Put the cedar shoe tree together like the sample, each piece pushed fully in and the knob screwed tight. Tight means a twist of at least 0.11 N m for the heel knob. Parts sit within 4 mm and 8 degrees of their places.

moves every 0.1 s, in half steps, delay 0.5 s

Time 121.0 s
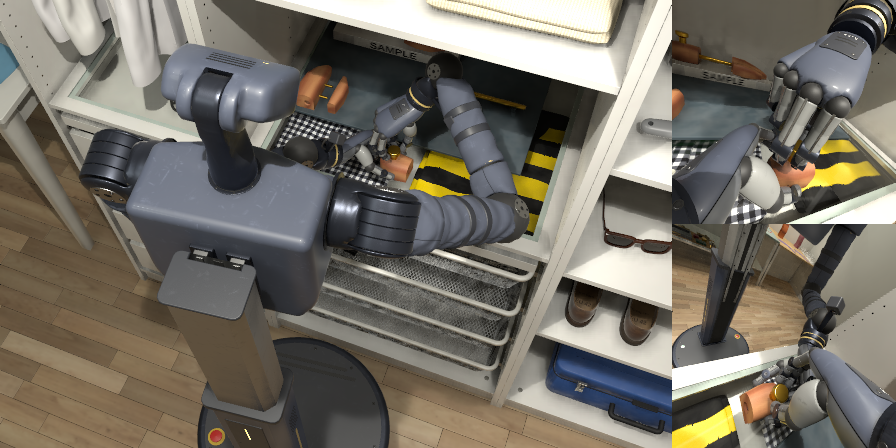C560 R519847497500600500405500469024t515526624i524564625m507565625r490540566l479539559e569818437 L520860497577556469462501407046t516484624i524423625m507422626r490457556l478458551e401849457

R499500502502612501500t503523492i498487496m500487495r500500497l501501498e486526446
R499500502502612501500t503522493m500488496l501500498
R499500502500614500500t503520494i497490497m499490496r500501497l500500498
R501502502500614500500t503517495i498491497l500500498
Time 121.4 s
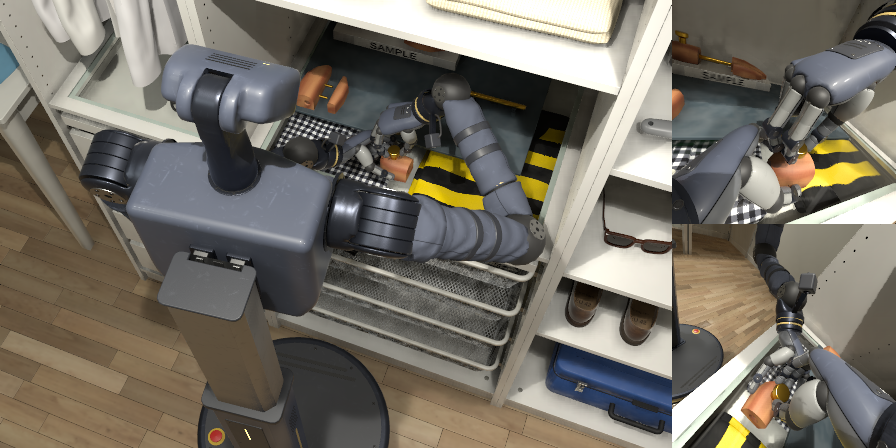C560 R520847497501600499409501541019t514530623i524563625m506565625r490540563l478539558e574819419 L520860497577556469462501407046t516483624i524423625m507422626r490457556l478458551e401848457

R501502502500614500500t502515496i498492498m500493497r500501497l500500498
R502502501501614498500t502513496l500501498e388572552
R502500501499596498500t501512497i498493498r500501498
R500500500498564499500m500494498l500501499
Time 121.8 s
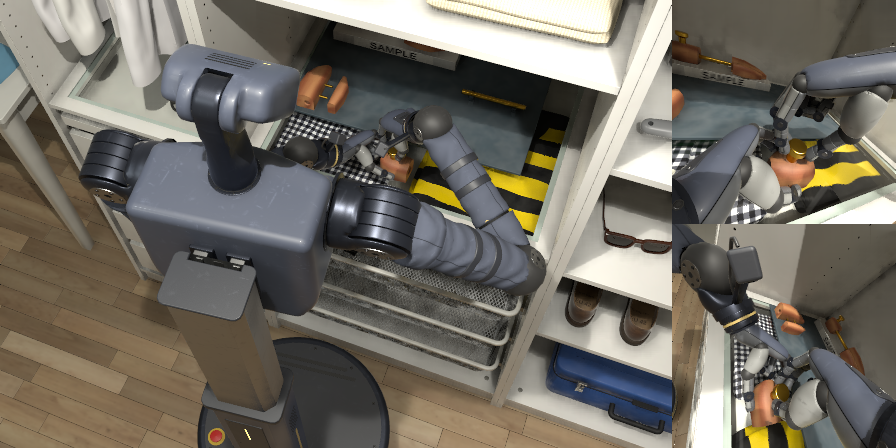C560 R519847497500600500469500595019t514530624i525563625m507565625r490540561l479540555e567827412 L520860497577556469462501407046t516484624i524423625m507422626r490457556l478458551e401848457

R499500504500542500500t501511497r500501499l500501499e410534517
R502500501499536498500r500501499e363548499
R501502498498536499500t502511497i499494498m499495498e357538498
R500502500498536499500e379520502
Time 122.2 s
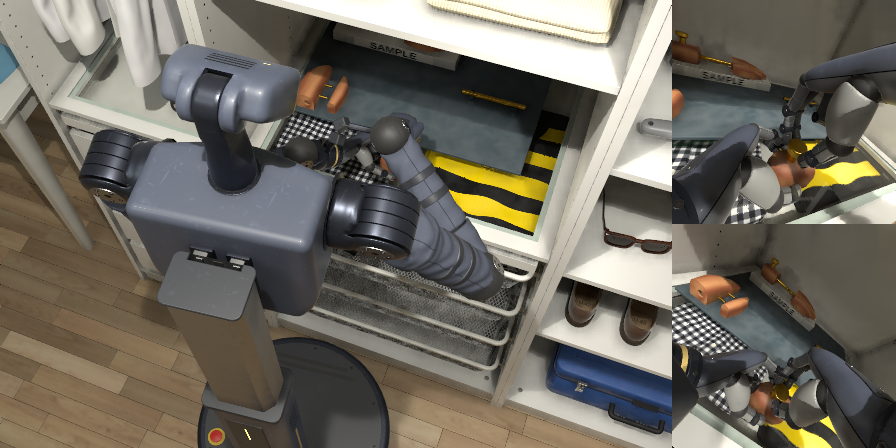C560 R519847497500600501549499587019t515530624i524563626m507565625r490541557l478540552e547841421 L520860497577556469462501407046t516484624i524423625m507422626r490457556l478458551e401849457

R500502500499532498500t501507498i499496499m500497499e407508505
R501502498499524498500t500502500i500499500m501499500e438502506
R501502498498502499500t500499500i500501500m501501500
R501502498498452499500t500497500i500502500m500502500
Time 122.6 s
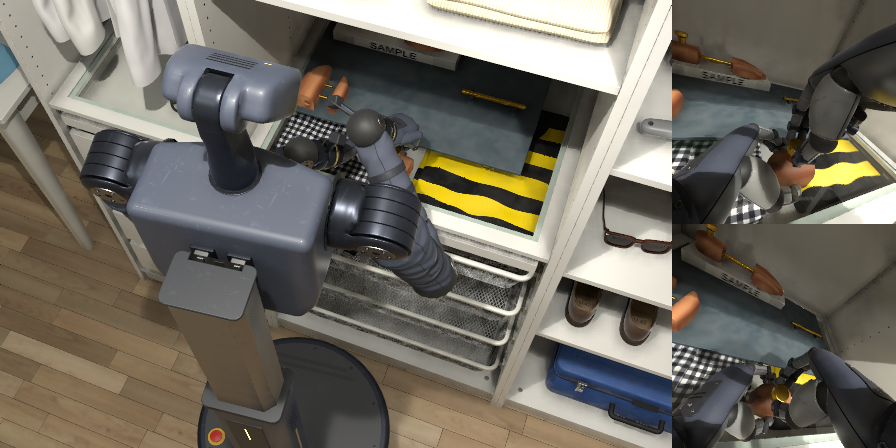C560 R520847497499600501575500567020t515529624i523563625m507564625r490542556l478542551e523849422 L520860497577556469462501407046t516484624i524423625m507422626r490457556l478458551e401849457

R502502501498406499500t500496500i500503500m500503500
R502502501500388500500
R500500500502386501500t500499500i500502500r500500501 Lt501462488
R498498499502384501500i500502500r500499502l500499501
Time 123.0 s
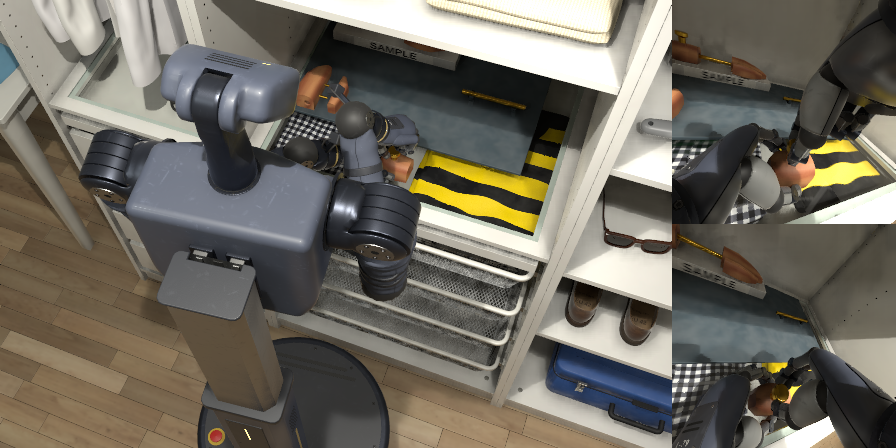C560 R519847497500600500586500550021t515528624i524564626m507565625r490542556l478542551e510850423 L520860497577556469462501407046t516484624i524423625m507422626r490457556l478458551e401849457

R499498502499384502500r500498506l501498505
R501500502499386502500r500500505l500499504
R501498502501386502500r500499503l500499503e588458518
R500498500501384504500r500500502l500500502
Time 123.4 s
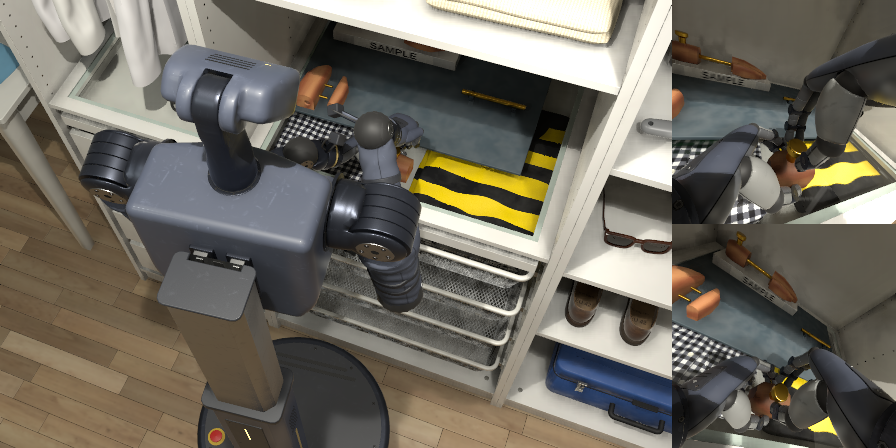C560 R520847497501600499538501592028t515525624i524567626m507568625r490542556l478542551e526849414 L520860497577556469462501407046t516484624i524423625m507422626r490457556l478458551e401849457

R499498502499384504500r500500502e557458555
R499498502499386502500r500500502l501500502
R499498504499386502500r500500502e555440578
R499498502499384502500r500500502l500500502e571414582
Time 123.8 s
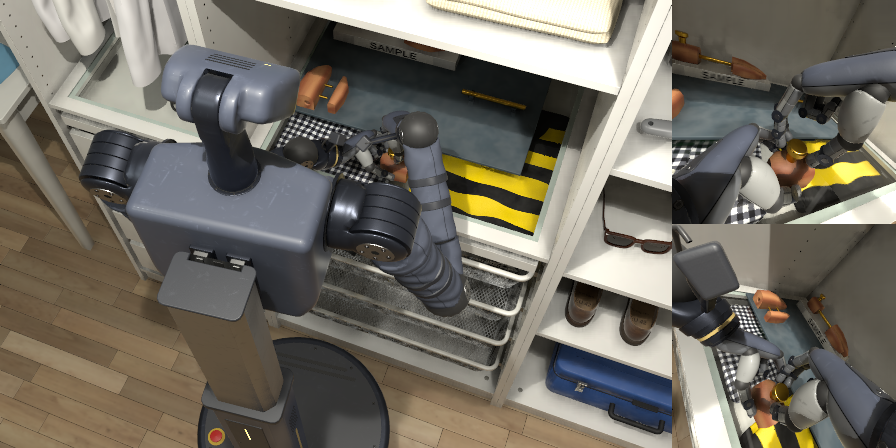C560 R520847497502600499457502590029t515525624i524569626m507569625r490541561l478540555e547842414 L520860497577556469462501407046t516484624i524423625m507422626r490457556l478458551e401849457

R504498501499398502500t500505500i500494500m499495500r500499502e560412575
R504498501499436504500t500501500e534440549
R502498501499486502500t500501500i500498500m500499500e524466511
R502500499500546500500t501510497i499497498m500498498r500500499
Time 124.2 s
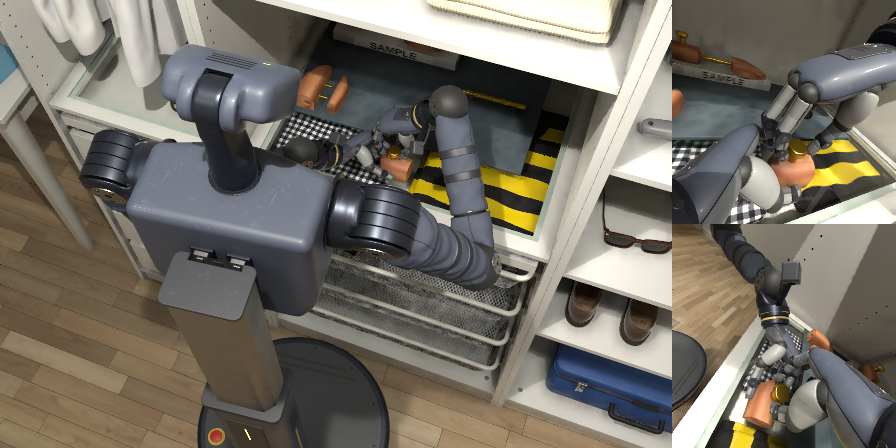C560 R519847497501600500404501528029t515525624i524569626m507569625r490541564l479540557e559831428 L520860497577556469462501407046t516484624i524423625m507422626r490457556l478458551e401849457

R502500499500592500500t502519495i498492497m500494497r500500497l501500498
R501500498499612502500t502522493i498490496m500491496
R500500500499614502500t504526491i498487496m499488495r500500497l501501497
R500500500502614501500t504524491r500500497
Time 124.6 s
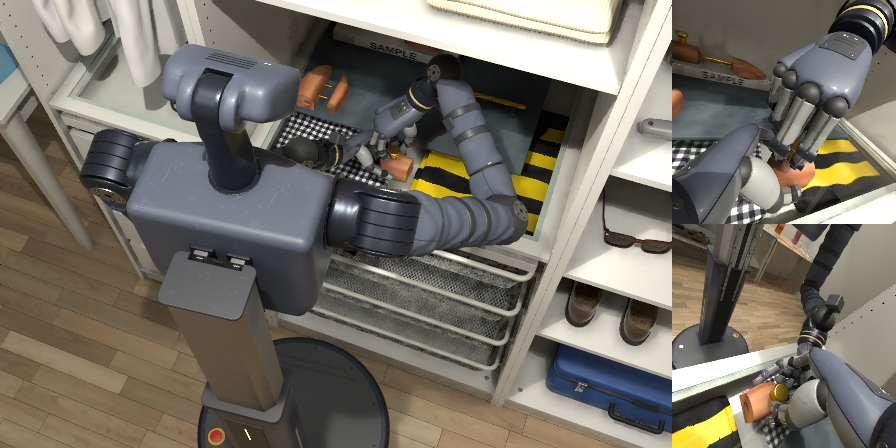C560 R519847497500600500405500469024t515526624i524564626m506564625r490540566l478540559e568818438 L520860497577556469462501407046t516484624i524423625m507422626r490457556l478458551e401849457

R500500500502614501500t504525491i498486496m499487495r500500497l500500498
R498500501502614501500t503523492i498487496m500488496r500500497l500500498
R499500502500614500500t503521493m501489496r500500497l500500498e452556485
R499500502500614500500t503519494i499489497m501491497l500501498
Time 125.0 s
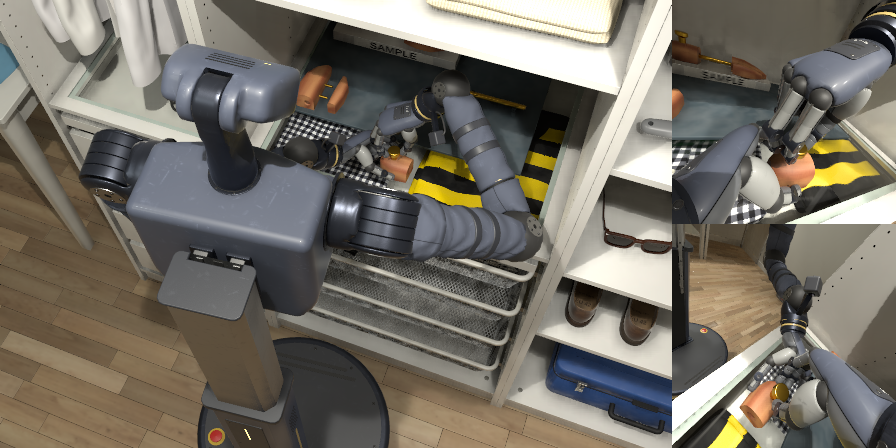C560 R520847497501600499406501534020t514530624i523564625m506565624r490540563l479540557e573819421 L520860497577556469462501407046t516484624i524423625m507422626r490457556l478458551e401848457

R499502502501614498500t503517495i499490497m500492497r499501498l500501498
R499502502501616498500t503515495i499491497l500501498
R499500502501606498500t502514496i498492498m500493498e388562552
R500500500501578498500i498493498m500494498r500501499
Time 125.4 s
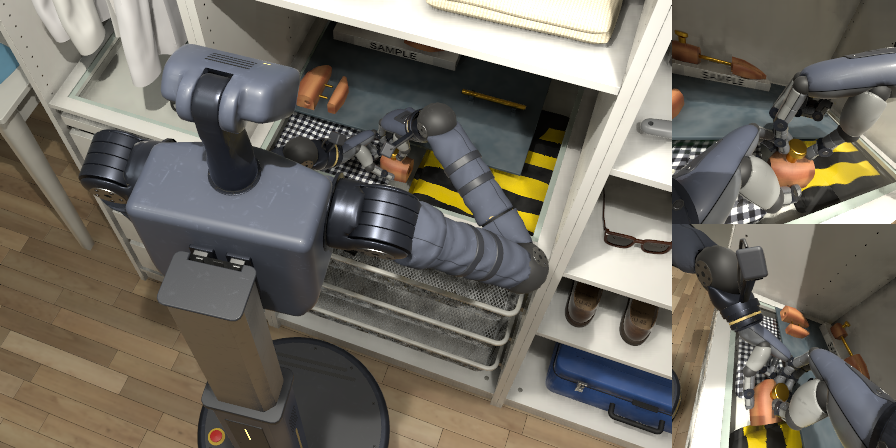C560 R520847497500600499461501592019t514530624i523564625m505564625r491540560l479540554e569826412 L520860497577556469462501407046t516484624i524423625m507422626r490457556l478458551e401848457

R498500501500552500500t502513497l500500499e418534525
R499500502500540500500t502512497r500502499e376544507
R500500500498538499500t503512497i499494498m500495498e352542501
R500502500498540499500e365524502
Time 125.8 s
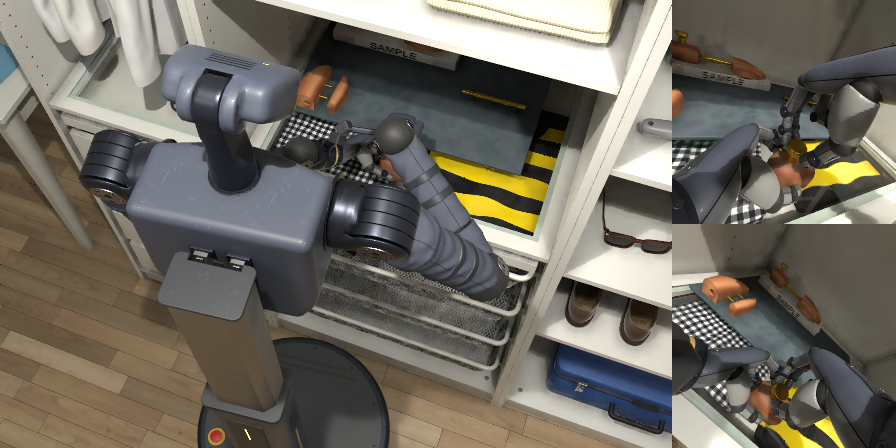C560 R520847497500600500542500591019t515530624i524564625m506564625r490541557l478542552e549840420 L520860497577556469462501407046t516484624i524423625m507422626r490457556l478458551e401848457

R500502500499534498500e399510505
R500502500499520498500m500494498
Rt502513496i499493498
hold
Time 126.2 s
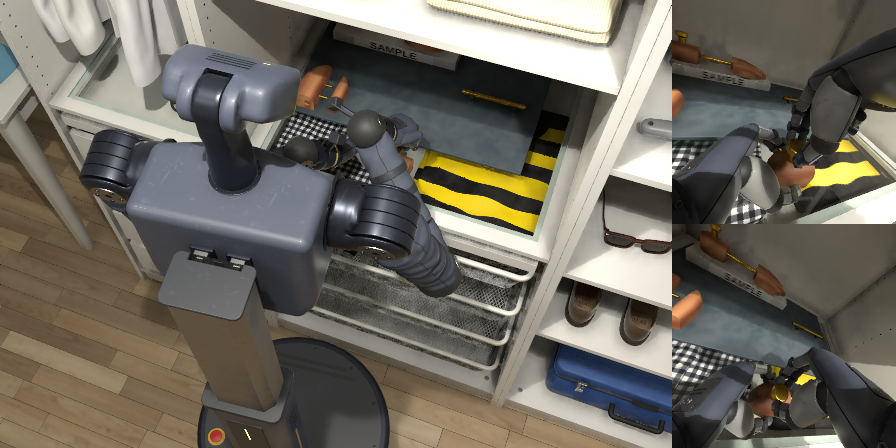C560 R520847497499600501573500568020t514529624i524564625m506564625r490542556l478542551e525848422 L520860497577556469462501407046t516484624i524423625m507422626r490457556l478458551e401849457

Rt502509498i499495499m500496498
R502500501500502500500t501506499i499496499m500497499
R502500501499506502500t500501500i500499500m500499500e481500501
R500502500499496502500t500499500i500501500m500501500e483502493
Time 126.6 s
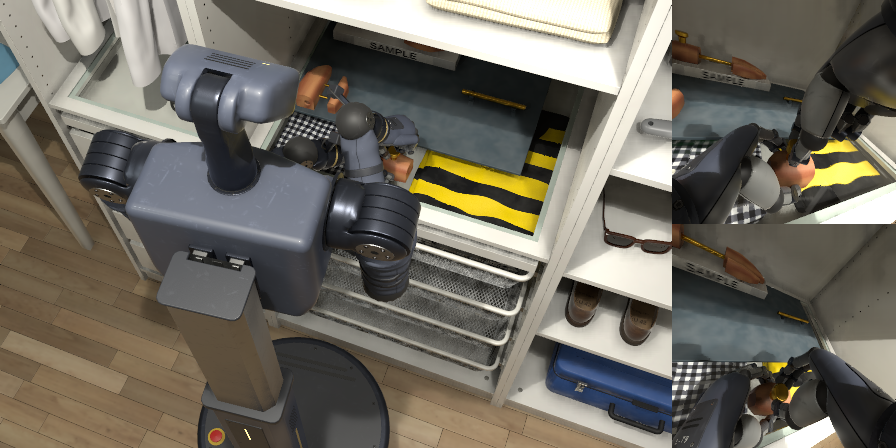C560 R519847497500600500585500552020t515529624i524564625m506564625r490543556l478542551e512849423 L520860497577556469462501407046t516484624i524423625m507422626r490457556l478458551e401849457

R500502500500452500500t500498500i500502500m500502500e527504470
R502502501500408500500t500498500i500503500m500503500
R504500499500390500500t500498500
R502500499502386501500
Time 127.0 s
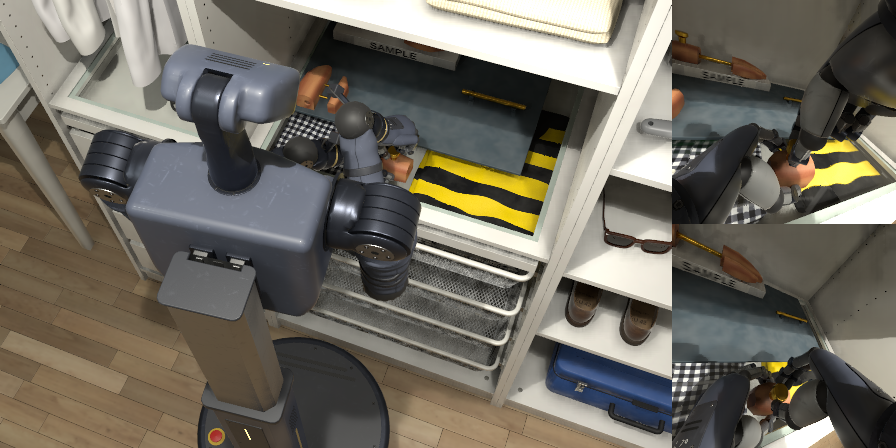C560 R520847497500600500586500551021t515528624i524564625m506564625r490543556l478542551e510849424 L520860497577556469462501407046t516484624i524423625m507422626r490457556l478458551e401849457

R499500502502386501500m500501500r500500503l500499503
R499500502501386502500i499501500r500499504
R502498501499386502500t500499500r500497504l501498506
R502498501501386502500r500498505e589458523
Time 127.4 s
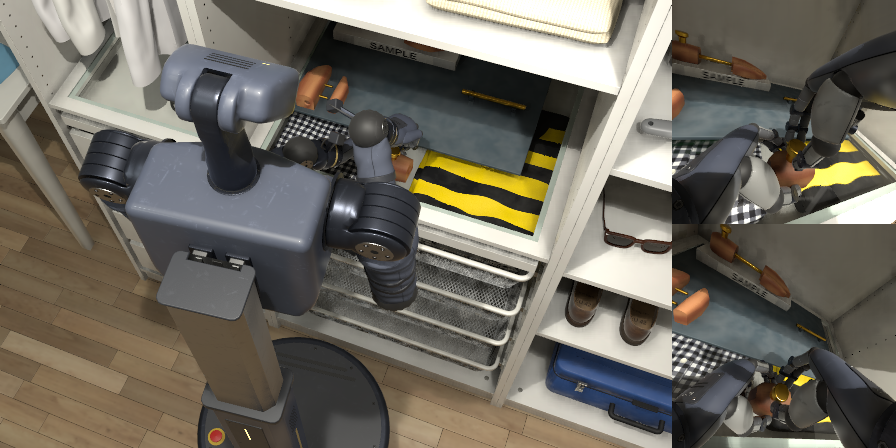C560 R520847497500600499547501588026t515526624i524568626m506567625r490543556l478542551e521850416 L520860497577556469462501407046t516484624i524423625m507422626r490457556l478458551e401849457

R501500502501386502500r500499505l500500503
R501498502501386502500r500501503l500500502e555458557
R501498502499386502500r500500502l500500502
R499498504499384502500r500500502e557438580
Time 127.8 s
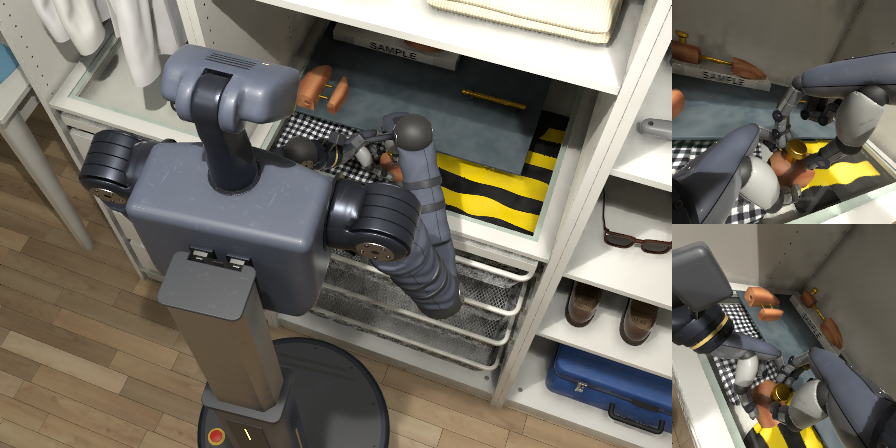C560 R519847497501600499466501594028t515525624i524569626m506568625r490541560l478540554e543844412 L520860497577556469462501407046t516484624i524423625m507422626r490457556l478458551e401849457

R501500502499384502500e570414584
R506500502499398502500i500494500m500495500e560412577
R506500502499436502500e532440550
R502500501499486502500e522468512
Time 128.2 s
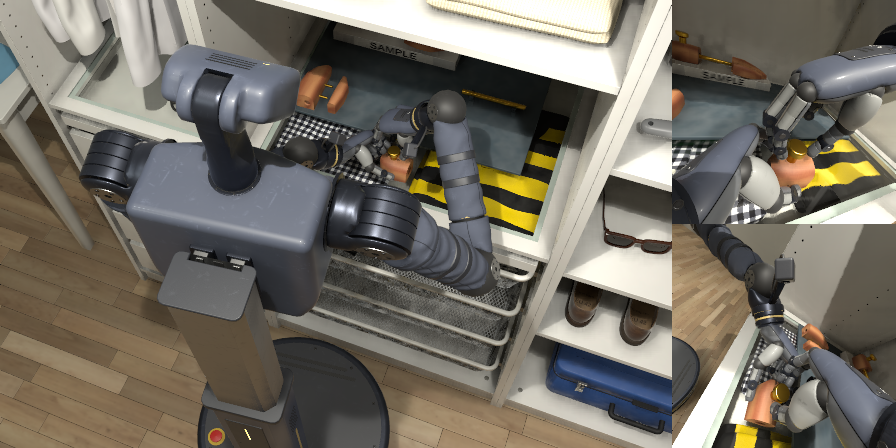C560 R519847497501600500407501538029t515525624i523569626m506568625r490540565l478539558e556835423 L520860497577556469463501407046t516484624i524423625m507422626r490457556l478458551e401848457

R501500498498546499500t501507499i500498499m500499499r500500499l501500500
R502500499500592500500t502518496i499493497m500495497r500500497l501500498
R502500499500612500500t503527491i498489495m500490495
R502500501500614500500t503526491i498488496m499488495r500500497l501500497
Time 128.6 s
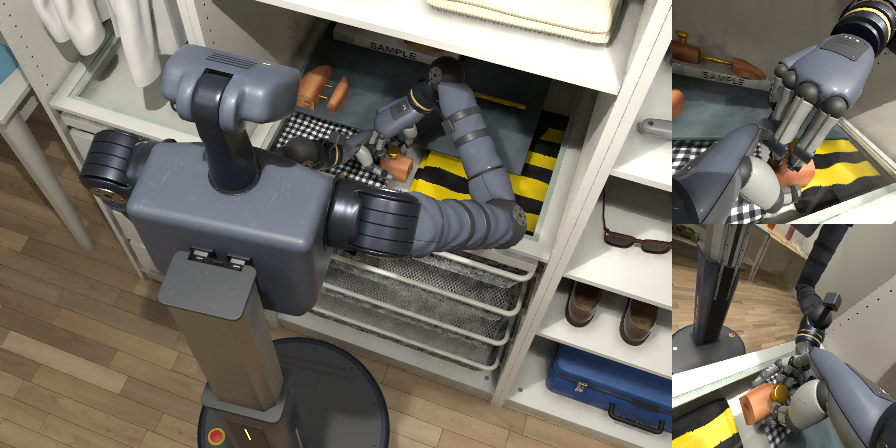C560 R520847497500600500405500469025t515524624i524565626m506565625r490540566l478539559e567819438 L520860497577556469462501407046t516484624i524423625m507422626r490457556l478458551e401849457

R499500502500614500500i498487496m499487495r500500497
R500500500502614501500t503523492r500500497l500500498
R500500500502614501500t503522492i498488496m500488495r500500497l500500498
R502500501502614501500t503520494i499489497m500489496r500500497l500500498e453554481
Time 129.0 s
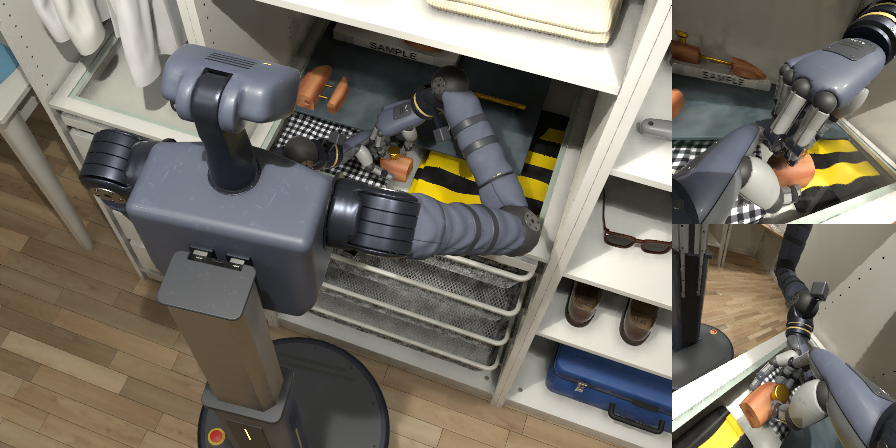C560 R520847497501600499403501523020t514529624i523563625m506564624r490540564l479540558e572819425 L520860497577556469462501407046t516484624i524423625m507422626r490457556l478458551e401849457

R501500502500614500500t503517495i499490497m500490496l500501498
R501500502500614500500t502516495i499491497m500491496r500501498l500501498
R499502502499614498500t502514496m500492497r500501498l500501498
R500500500499606498500t501513496i498492497e388562554
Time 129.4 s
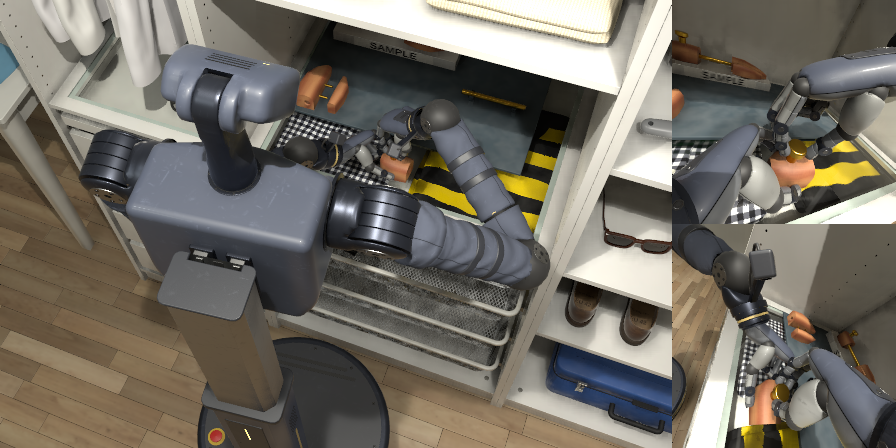C560 R519847497500600499452501587019t514530624i523563625m506564624r490540560l479540555e572822412 L520860497577556469462501407046t516484624i524423625m507422626r490457556l478458551e401849457

R500500500498580499500i498493498m500493498r499501499l500501499
R499500502500556500500l500501499e394542524
R499500502499546498500t502515496i499492498m500492497r500501499e350550508
R500500500498546499500e335538502
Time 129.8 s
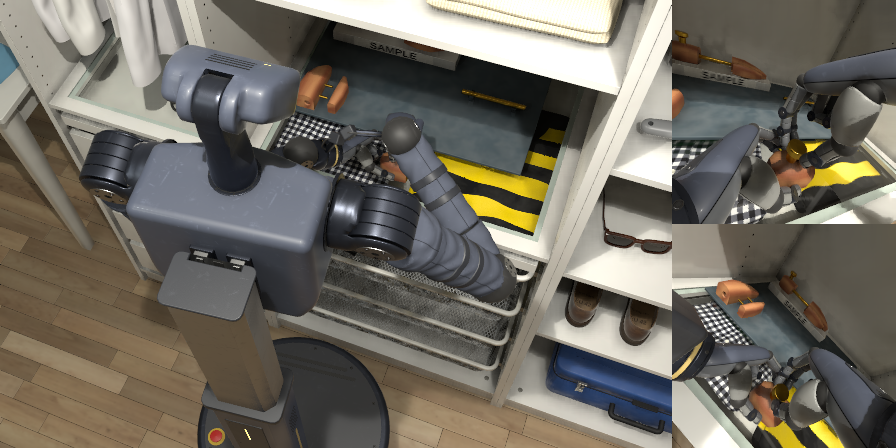C560 R520847497499600500532500595019t515529624i524563625m506564624r490541558l479541552e555837417 L520860497577556469462501407046t516484624i524423625m507422626r490457556l478458551e401849457

R499502498496542499500t502511497i499495498m500495498e364518506
R499502498497530497500t500503499i499499499m500498499e413506507
R501502498499508498500t500499500i499501500m500501500r499500501
R500502500500458500500t499497500i500502500m500502500 Lt501462488i498520496m499521494
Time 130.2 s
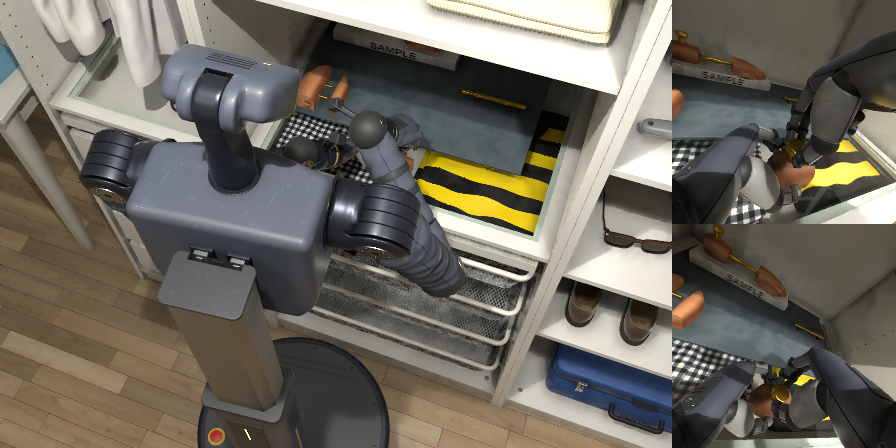C560 R520847497499600501573500568020t515528624i524563625m506564625r490541556l478542551e530847422 L520860497577556469462501407046t516484624i524423625m507422626r490457556l478458551e401849457

R502502499498410499500t500497500i500502500m500502500
R501500498498388499500m500502500
R500500500500384500500t500499500
R499500502501384502500
